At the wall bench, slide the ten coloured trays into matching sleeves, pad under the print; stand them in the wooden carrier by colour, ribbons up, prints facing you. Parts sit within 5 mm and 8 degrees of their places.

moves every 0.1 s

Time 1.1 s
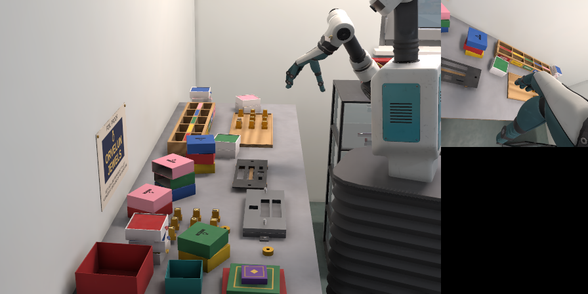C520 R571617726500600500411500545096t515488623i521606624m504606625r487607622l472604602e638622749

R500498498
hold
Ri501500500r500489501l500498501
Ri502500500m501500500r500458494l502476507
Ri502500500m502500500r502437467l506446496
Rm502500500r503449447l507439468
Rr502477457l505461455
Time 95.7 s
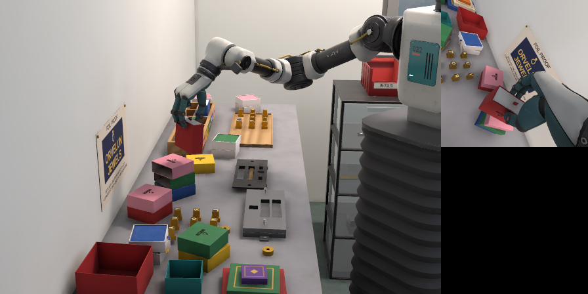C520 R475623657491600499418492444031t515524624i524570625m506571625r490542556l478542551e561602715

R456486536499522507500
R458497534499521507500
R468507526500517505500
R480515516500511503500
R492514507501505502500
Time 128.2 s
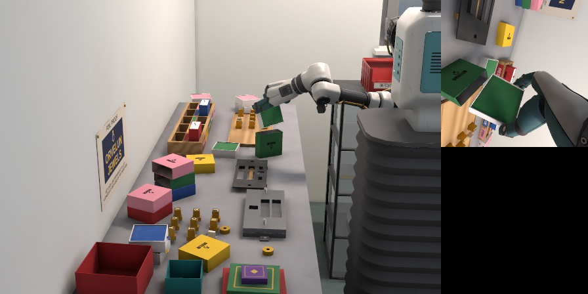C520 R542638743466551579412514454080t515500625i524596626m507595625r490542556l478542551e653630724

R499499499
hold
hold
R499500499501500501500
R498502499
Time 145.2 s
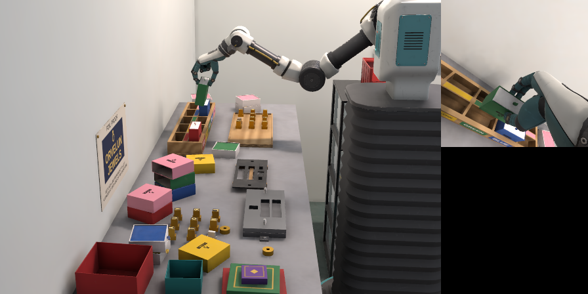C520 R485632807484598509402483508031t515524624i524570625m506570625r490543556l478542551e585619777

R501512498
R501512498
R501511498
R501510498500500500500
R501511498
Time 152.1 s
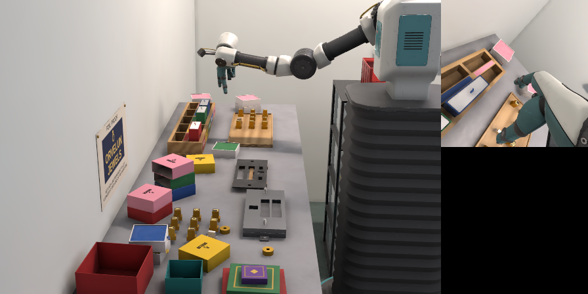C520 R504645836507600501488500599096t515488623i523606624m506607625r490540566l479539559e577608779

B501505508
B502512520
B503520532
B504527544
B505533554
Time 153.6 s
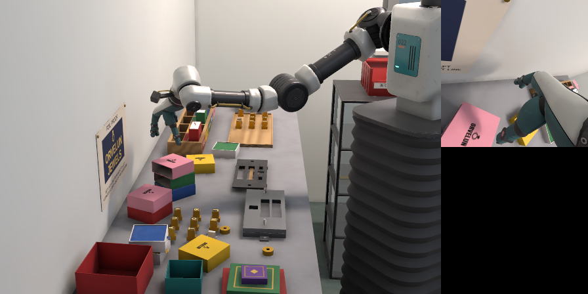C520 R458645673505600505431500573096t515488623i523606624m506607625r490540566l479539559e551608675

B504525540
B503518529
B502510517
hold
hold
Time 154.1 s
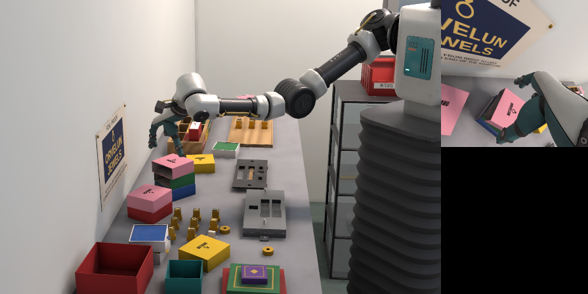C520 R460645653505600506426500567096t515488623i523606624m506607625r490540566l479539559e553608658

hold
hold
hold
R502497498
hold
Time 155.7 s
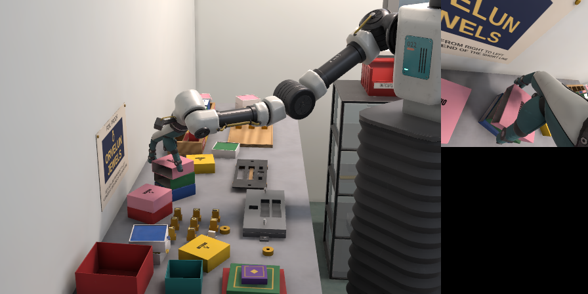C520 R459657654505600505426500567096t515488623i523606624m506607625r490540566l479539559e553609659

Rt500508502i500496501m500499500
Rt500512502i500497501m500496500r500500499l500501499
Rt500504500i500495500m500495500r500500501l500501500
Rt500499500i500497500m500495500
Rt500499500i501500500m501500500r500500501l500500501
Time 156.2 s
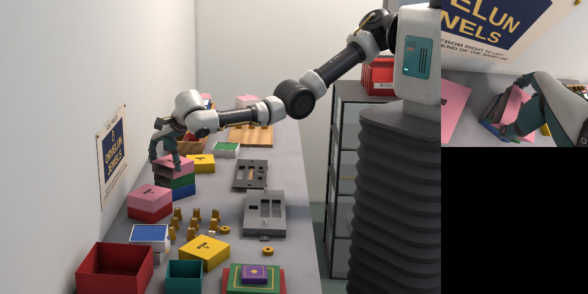C520 R459657654505600505426500567089t515495624i523599625m506600625r490540566l479540559e553609659

Rt500508501i500500501m500499500r500500499l500499500
Rt500516502i500495502m500496501r500500497l500500498
Rt500516501i499492502m500492500l501500497
Ri499491502r500500497
Rm500492500r500500497l501501497
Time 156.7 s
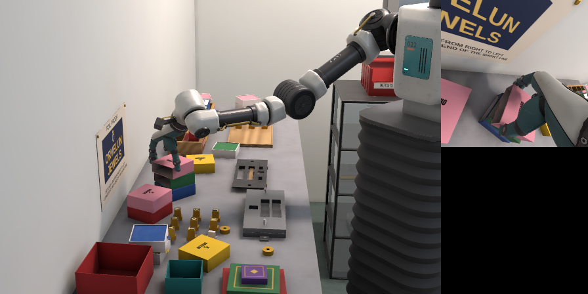C520 R459657654505600505426500567086t515499625i524600626m506600625r490540563l479539557e553609658

Rr500500497
Rr500500497l500500498
Rr500500497l500500498
R502493500
R502484501501500500500r500501497l500501498
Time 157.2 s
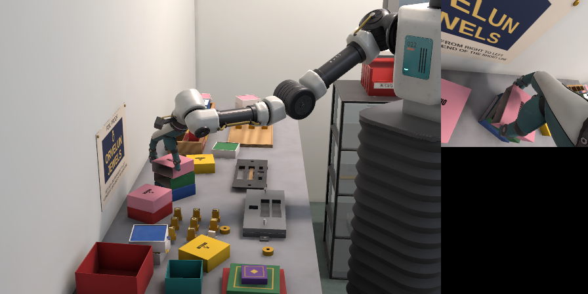C520 R459655654505600505426500567086t515499625i523600626m506599625r490540559l479540553e553609659

R503480510505497499500
R506483522510492497500
R510492536517487495500i500493501r500501499l500501499
R513499546522483493500
R515504550526481490500
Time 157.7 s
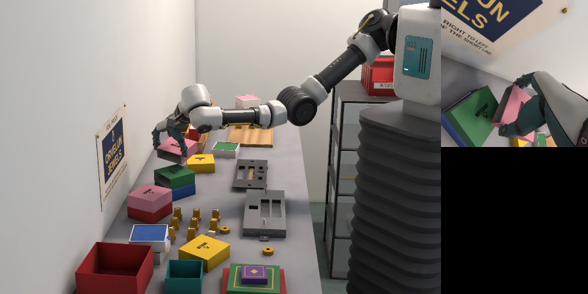C520 R463651672509594533414491550086t515499625i524600626m506599625r490542557l478542551e556616666

R516504550527481489500r499501499l500500499
R517503548527481489500
R518502546528482488500
R518500545528483487500
R518497542528483487500
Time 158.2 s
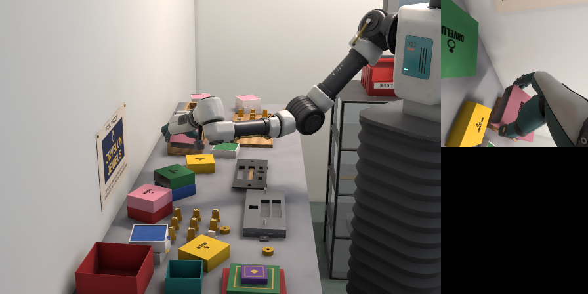C520 R471652698509564576401496515086t515499625i524600626m507599625r490542556l478542551e565628681

R518495539528483486500
R518493536528484486500
R517491532528486486500
R517490529529486485500
R516489526529486485500
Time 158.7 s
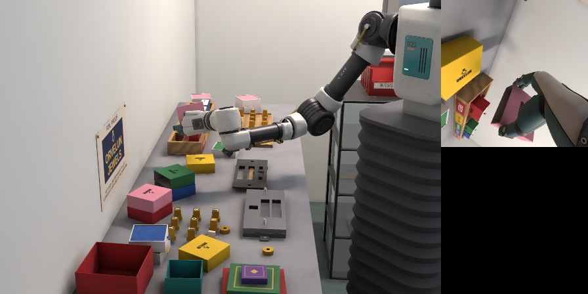C520 R479646716494518598403521491086t515499625i524600626m507599625r490542556l478542551e576635699

R516487523529487485500
R516486519529488486500
R516486516530488485500
R515486512530489485500
R515486509530489486500
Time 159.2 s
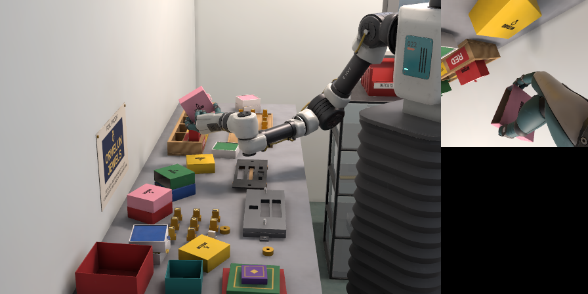C520 R486638724471471591415552490086t515499625i524600626m507600625r490542556l478542551e587635715

R515486505530489486500
R515486502530490486500
R515488499531490487500
R516489496531490487500
R516490493531490488500
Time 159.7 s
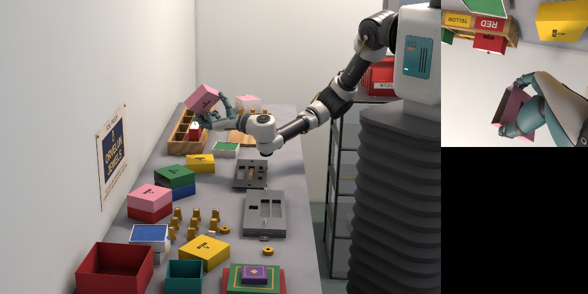C520 R493631723445439558431572510086t515499625i524600626m507600625r490542556l478542551e598630730

R517491491532490488500
R517493488532491489500
R518494486532491489500
R519496483531490490500
R520498481532490491500
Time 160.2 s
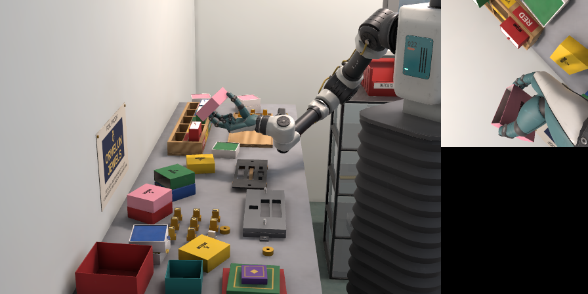C520 R502629715426433508441570540086t515499625i524600626m507600625r490542556l478542551e605621744

R522500480532490492500
R523502479533490492500
R525505477533489493500
R527507476532489494500
R529508476532488495500
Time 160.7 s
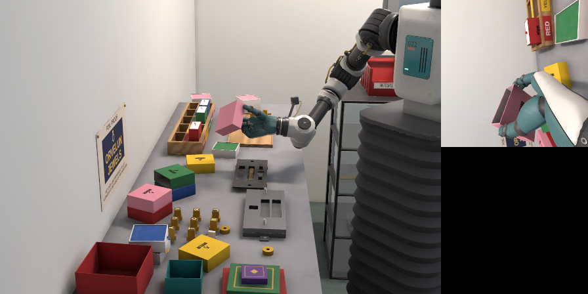C520 R514633702422453459439547563086t515499625i524600626m507600625r490542556l478542551e611611753

R531510476533487496500
R534513475533486497500
R536515476532486498500
R537516477530486499500
R537518479529487500500
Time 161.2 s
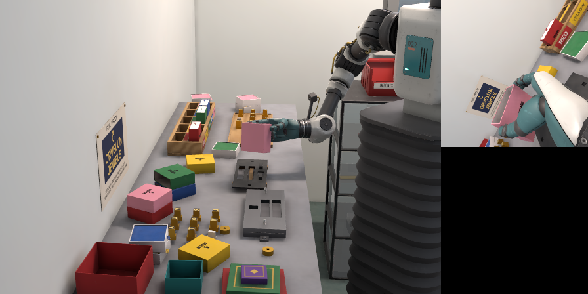C520 R533642689435491425424512564086t515499625i524600626m507600625r490542556l478542551e615601759

R531518483523489500500
R522516488516492500500
R512511493509495500500
R504505497
R500501498501499500500
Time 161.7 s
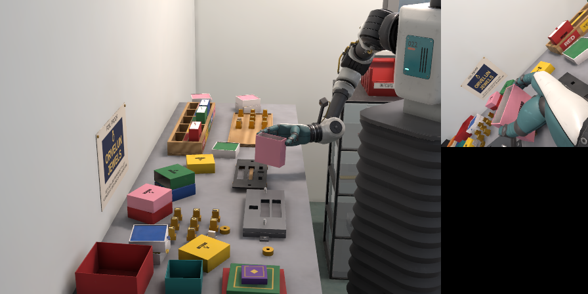C520 R542649685443507418418500557086t515499625i524600626m507600625r490542556l478542551e620600759

hold
hold
R500498499
hold
B499498500
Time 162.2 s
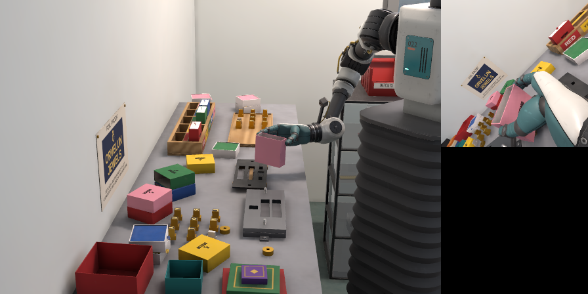C520 R542649685443507418418499557086t515499625i524600626m507600625r490542556l478542551e620600760

B496495500
B493491500
B489487500
B485482499
B481478499
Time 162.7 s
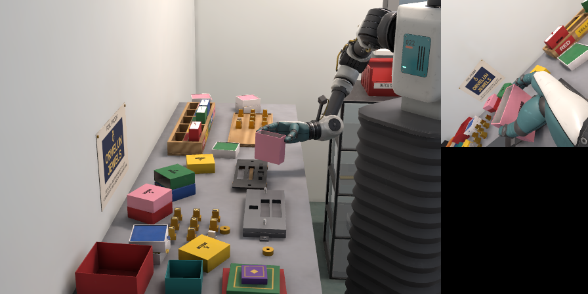C520 R542649693443507418418499557086t515499625i524600626m507600625r490542556l478542551e620600767

B479475499
B477472500
B476470500
B474469499
B474468499
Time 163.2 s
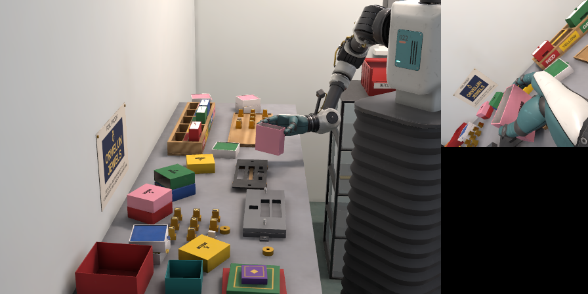C520 R544649714443507418418500557086t515499625i524600626m507600625r490542556l478542551e622600786

B474468499
B474468499
B475470499
B477472500
B479474500
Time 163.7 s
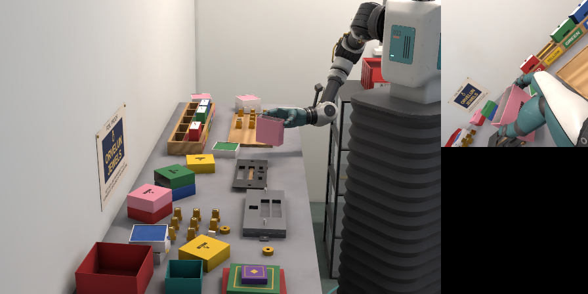C520 R546649735443507418418500558086t515499625i524600626m507600625r490542556l478542551e624600807

B481477499
B484481499
B488485500
B491490500
B495494500
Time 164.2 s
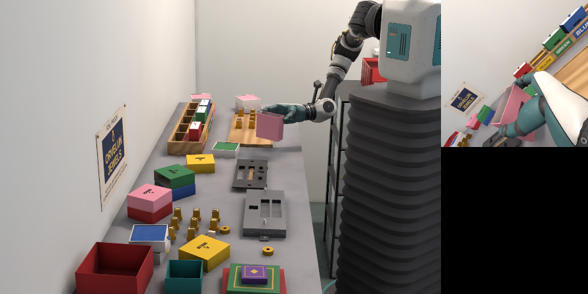C520 R547649746442507419418500558086t515499625i524600626m507600625r490542556l478542551e626600820

Rt502513502i500494502m499493501r500501500
hold
hold
hold
Rt500513501
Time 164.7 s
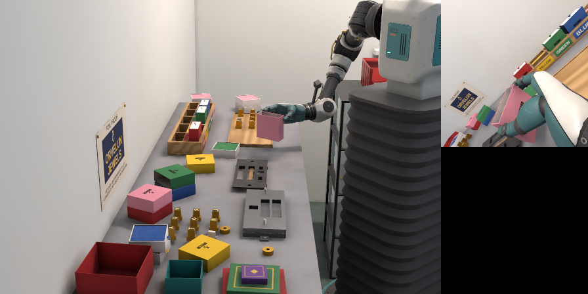C520 R547649746442507419418499558087t516498625i524600626m506599626r490543556l478542551e626600820

hold
hold
hold
R499506498499500500500
R498514498498500501500
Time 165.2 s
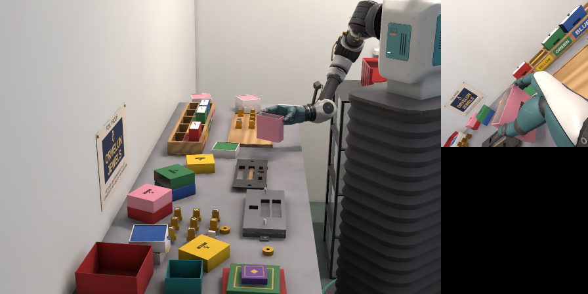C520 R547651746442506418418500558087t516498625i524600626m506599626r490543556l478542551e626601820

R498523498498501501500t499513501i500494501
R499528497498501501500
R499525498
R499519498499500500500
R499514499
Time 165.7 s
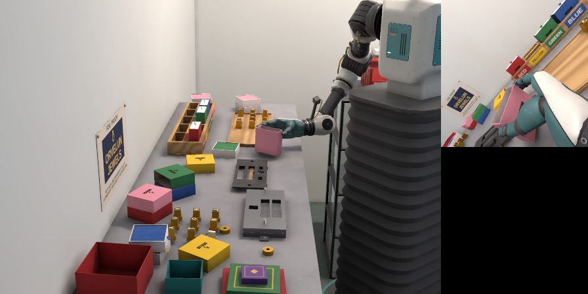C520 R546663745441502419419500559086t515499625i524600626m506599626r490543556l478542551e633613812

R500510499t500510501i500496501m500495500
R500505499t500503500i500499500m500498500
Rt500499500i500501500m500501500
Rt500497500i500503499m500503500
Rt500496500i500503499m500505500
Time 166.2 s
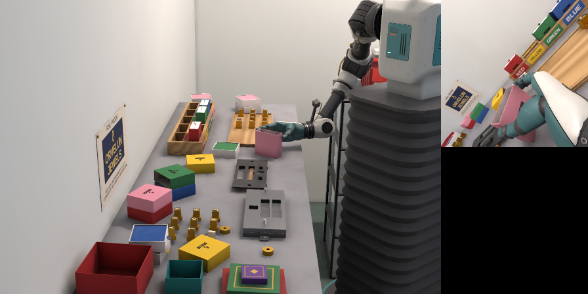C520 R546665746441502419419501559092t515495625i524602625m506602626r490543556l478542551e633615810

Rt500492498i500504499m500505500r500498503l500499504
Rr500497504l500499503
Rr500498507l501498506
Rl500500503
Rr500500504l500501503
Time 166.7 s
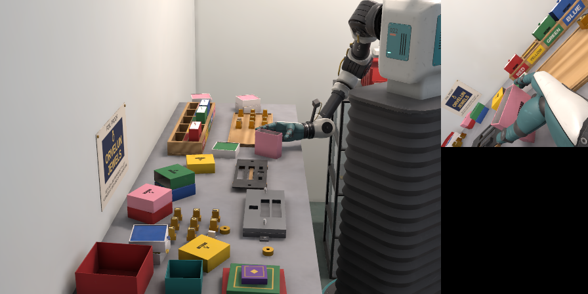C520 R546665746441503419419501559096t515488623i524606624m506606626r490540563l478540556e633615810

Rl500500502
Rr500500502
Rr500500502
Rl501500501
Rl501500501
hold
Rl500499501
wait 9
R499500498
hold
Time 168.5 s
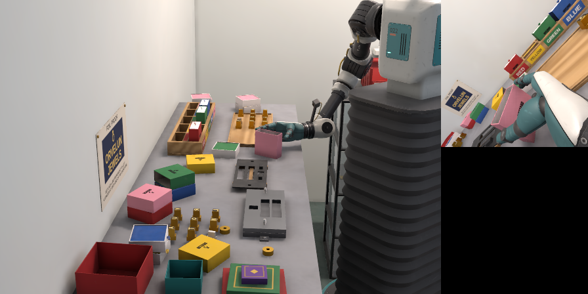C520 R546665746441503419419501559096t515488623i524606624m506606626r490540566l478539560e633615810

R499500498
hold
hold
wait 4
R505492506
R509484511
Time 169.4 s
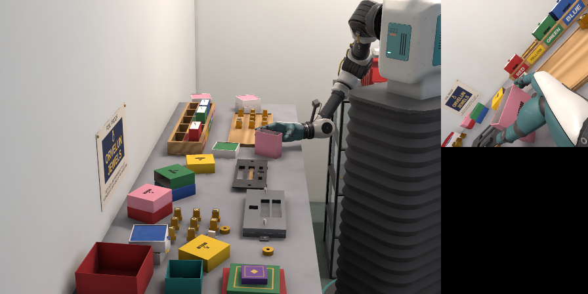C520 R546665746441503419419501559096t515488623i524606624m506606626r490540566l478539560e633614811

R507478505499498502500
R501473493496496505500
R496468484493495507500
R493463480490495508500
R488453478483494508500
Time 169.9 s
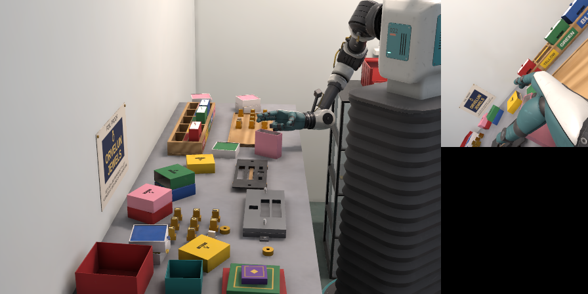C520 R547650743447491416415498553096t515488623i524606624m506606626r490540566l478539560e628608816

R484444479475493507500
R478441486468493503500
R473444495462494499500
R469451503459495495500
R467460509458495493500
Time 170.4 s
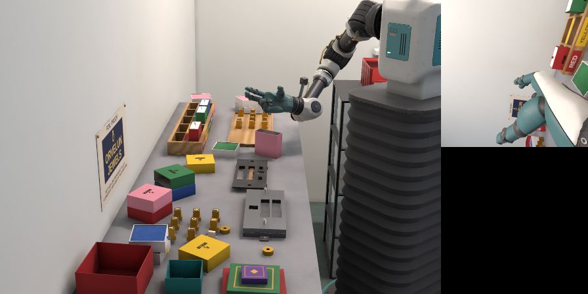C520 R535620739456443431410523538096t515488623i524606624m506606626r490540566l478539560e615606816

R466469514459496492500
R465476519459497491500
R464481522459497490500
R464486524459497491500
R465491525459498492500
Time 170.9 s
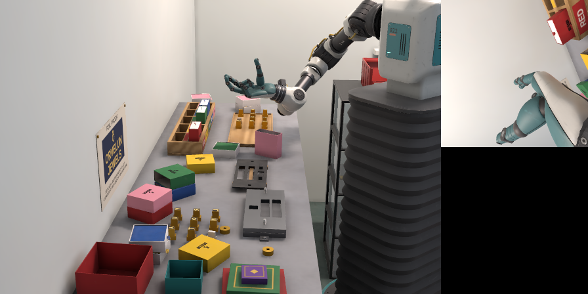C520 R517608752448417482415553502096t515488623i524606624m506606626r490540566l478539560e604606815

R465495527458499492500
R467498527458499493500
R468501528459500494500
R469505529458502495500
R471507528458503496500
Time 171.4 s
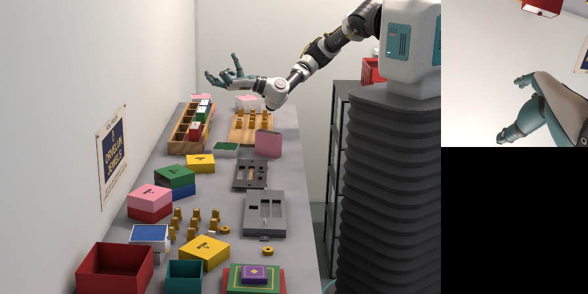C520 R499608769439432541421548462096t515488623i524606624m506606626r490540566l478539560e597605812

R473510528458504497500
R474511528458505498500
R476512528458506500500
R478513527459508501500
R480514526459509502500
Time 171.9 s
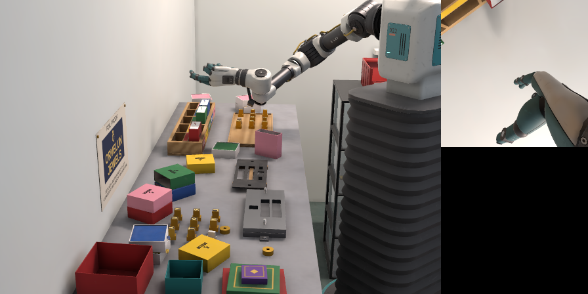C520 R486616786444481581417513446096t515488623i524606624m506606626r490540566l478539560e590603811

R482515525459511503500
R484515524460512505500
R485515524461514506500
R487515523462516507500
R489514522463517507500
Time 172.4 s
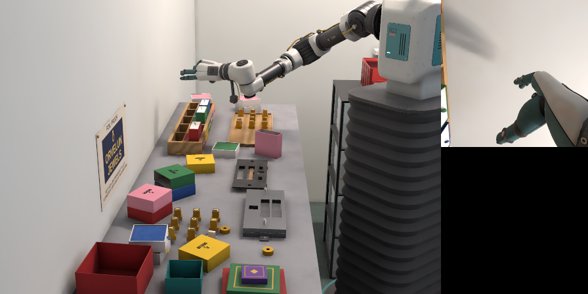C520 R478628800463539585408473472096t515488623i524606624m506606626r490540566l478539560e585602809

R491513522463518508500
R491512523464519509500
R493512523466521510500
R494512523466523510500
R496512523467524510500
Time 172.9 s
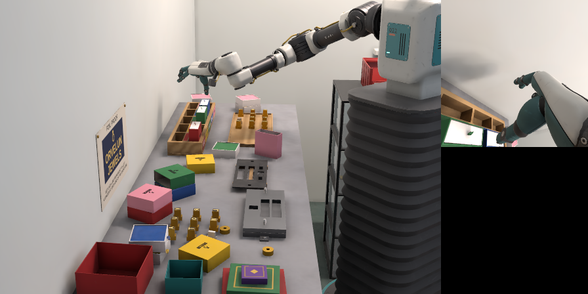C520 R474637811479581555414458529096t515488623i524606624m506606626r490540566l478539560e580598808

R498511524469525510500
R500511526470527510500
R502510528471529511500
R505511531473530510500
R509511535475531509500
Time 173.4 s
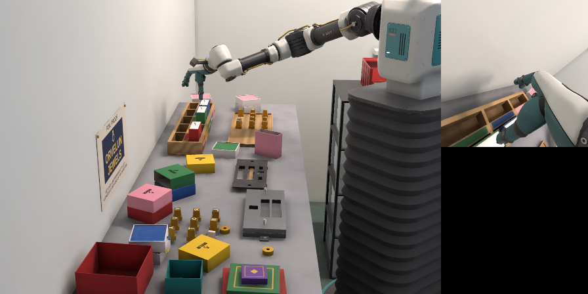C520 R473645824480597515450476583096t515488623i524606624m506606626r490540566l478539560e577594808

R514511542478532507500
R519511546482531505500
R520508541489523502500
R518504532495514499500
R512500517498506498500
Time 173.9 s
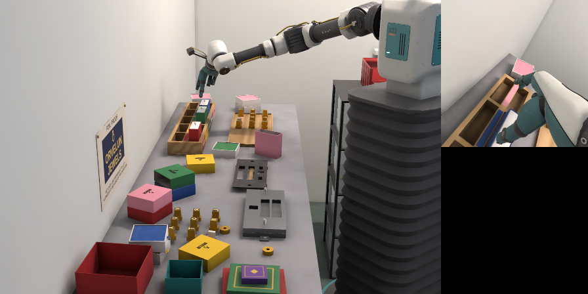C520 R480651845475597499494500600096t515488623i524606624m506606626r490540566l478539560e575591808

R507499504500502499500
hold
hold
R502497499
hold
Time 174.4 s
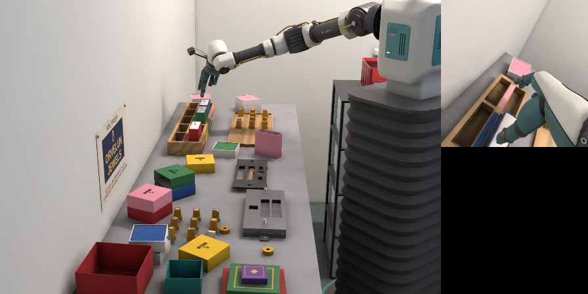C520 R481651846476597499495500600096t515488623i524606624m506606626r490540566l478539560e575591808

hold
hold
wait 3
B497497500
B494492500
B490487500
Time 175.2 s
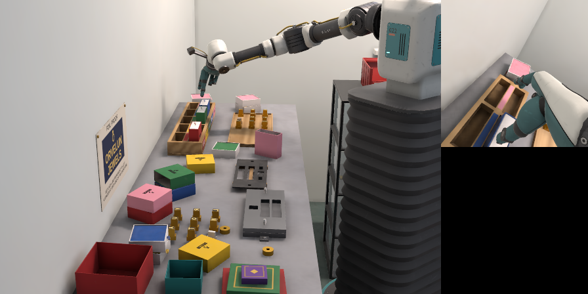C520 R481651847476597499495500600096t515488623i524606624m506606626r490540566l478539560e575591810

B486483500
B482479500
B479476501
B478474501
B476472500
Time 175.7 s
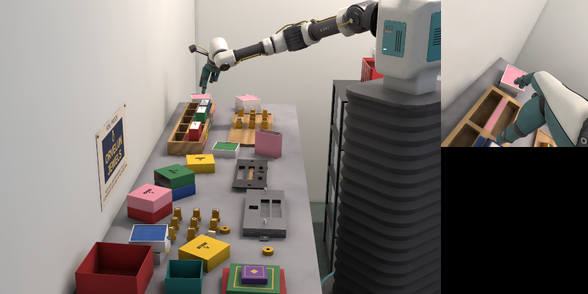C520 R482651863476597499495500600096t515488623i524606624m506606626r490540566l478539560e576591824

B476470500
B475470500
B476471501
R503497498 B476472501
B479474500
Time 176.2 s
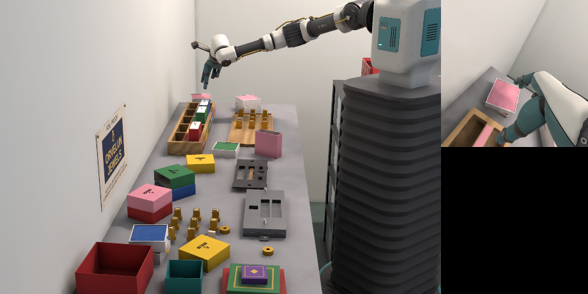C520 R484651883476597499495500600096t515488623i524606624m506606626r490540566l478539560e578591844

B481477500
B484481500
B488485500
B492490500
B495495500
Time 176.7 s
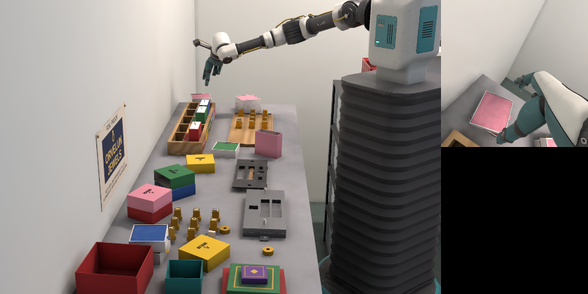C520 R485651895476597499495500600096t515488623i524606624m506606626r490540566l478539560e579590857

hold
hold
hold
hold
hold
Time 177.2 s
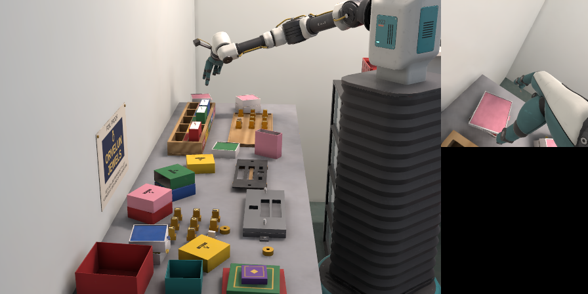C520 R485651895476597499495500600096t515488623i524606624m506606626r490540566l478539560e579591857

hold
hold
hold
hold
hold
R503505497500497500500
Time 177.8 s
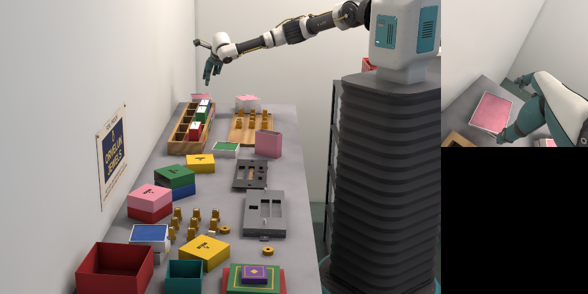C520 R485651895476597499495500600096t515488623i524606624m506606626r490540566l478539560e579591857

R504514496500495500500
R504524495500494500500
R503528496500495501500
R502526496500496501500
R502520497
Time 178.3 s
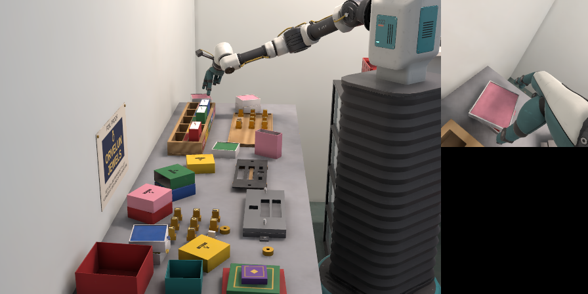C520 R486663894476597497486500599096t515488623i524606624m506606626r490540566l478539560e581600853

R502514498
R502512498
R502506499
hold
R502497499
